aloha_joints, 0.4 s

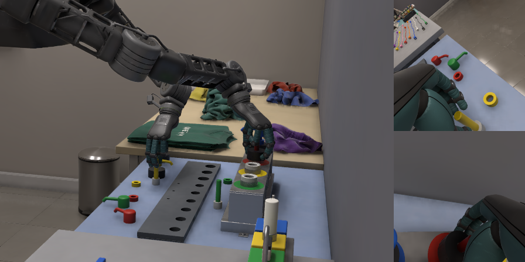R joints 61 -9 -86 52 25 -86 102, 597 75 131, 0 0 -100, 82 -58 0, 44, tips 16 18 124, 23 76 126, 6 76 125, -11 43 56. L joints 22 51 -63 115 71 -53 -52, 309 104 70, 0 0 -100, 13 99 0, 25, tips 15 -27 124, 24 -67 126, 6 -67 125, -10 -40 66. Torso joints 461. Base. Camera 713 -1510 559, -17 96 -23, 98 19 4
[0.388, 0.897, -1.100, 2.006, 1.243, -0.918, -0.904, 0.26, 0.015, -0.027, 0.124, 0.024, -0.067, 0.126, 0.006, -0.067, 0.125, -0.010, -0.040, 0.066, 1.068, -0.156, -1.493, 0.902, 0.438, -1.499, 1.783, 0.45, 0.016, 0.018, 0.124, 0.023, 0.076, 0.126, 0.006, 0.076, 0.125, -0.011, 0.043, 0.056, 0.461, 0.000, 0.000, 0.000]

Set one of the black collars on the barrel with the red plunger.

[0.388, 0.897, -1.100, 2.006, 1.243, -0.918, -0.904, 0.27, 0.015, -0.027, 0.125, 0.024, -0.067, 0.126, 0.006, -0.067, 0.126, -0.010, -0.040, 0.066, 1.070, -0.148, -1.492, 0.915, 0.441, -1.499, 1.774, 0.61, 0.015, 0.009, 0.124, 0.023, 0.084, 0.126, 0.006, 0.085, 0.126, -0.011, 0.042, 0.057, 0.461, 0.000, 0.000, 0.000]
